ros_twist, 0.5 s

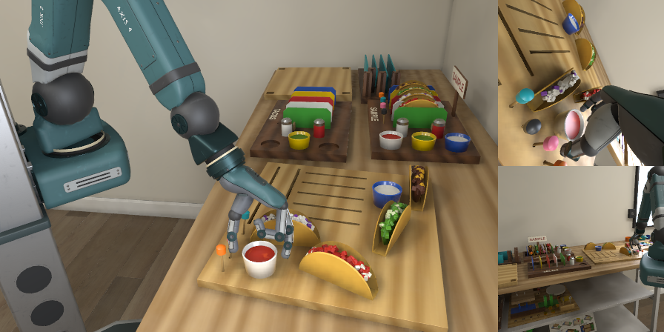R 229 -438 60, -28 -20 -94, 74 -67 -7, 47, tips 15 4 124, 15 89 126, 7 43 74. Base. Camera -62 -893 495, 47 75 -46, 83 -55 -6

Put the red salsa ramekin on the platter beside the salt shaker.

twist: {linear: {x: -0.001, y: -0.001, z: -0.019}, angular: {x: 0.00, y: 0.00, z: 0.00}}
gripper: {position: 0.048}
thumb: {thumb_x: 0.000, thumb_y: 0.000, thumb_z: 0.000}
index: {index_x: 0.000, index_y: 0.000, index_z: 0.000}
middle: {middle_x: 0.000, middle_y: 0.000, middle_z: 0.000}
cmd_vel: {linear: {x: 0.000, y: 0.000}, angular: {z: 0.000}}
